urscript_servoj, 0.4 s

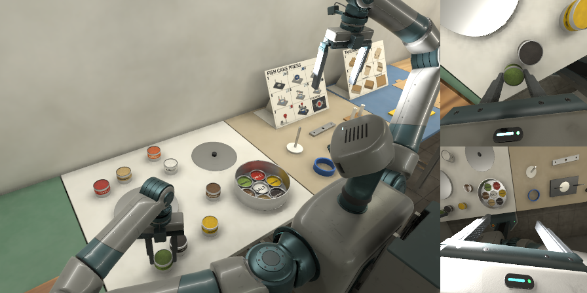R joints 163 45 -108 101 147 -115 81, 337 -276 474, 0 0 -100, -34 -94 0, 128. L joints 84 71 -74 140 100 -102 40, 370 347 42, -8 5 -100, -50 -87 0, 56. Torso joints 604. Camera -117 567 882, 60 -51 -61, -62 -78 5
servoj([2.8428, 0.7940, -1.8789, 1.7556, 2.5708, -2.0117, 1.4053]) # right
rq_move(0) # right
servoj([1.4684, 1.2393, -1.3000, 2.4446, 1.7381, -1.7785, 0.6958]) # left
rq_move(144) # left
set_torso([0.604])

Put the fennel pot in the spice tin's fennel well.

servoj([1.5007, 1.2332, -1.2789, 2.4370, 1.7858, -1.8044, 0.7021]) # left
rq_move(164) # left
